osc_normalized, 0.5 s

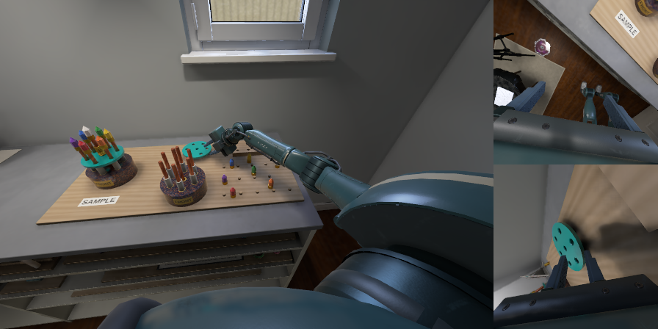R 710 -229 58, 67 42 -62, -53 -32 -79, 32. L 466 368 296, 0 0 -100, 0 -100 0, 110. Base. Head -32 40. Camera 102 -44 490, 65 -40 -65, -52 -85 0

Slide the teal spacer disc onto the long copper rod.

[0.091, 0.060, -0.106, 0.000, 0.000, 0.000, 0.42, 0.000, 0.000, 0.000, 0.000, 0.000, 0.000, -1.00, 0.000, 0.000, 0.000, 0.000, 0.000]
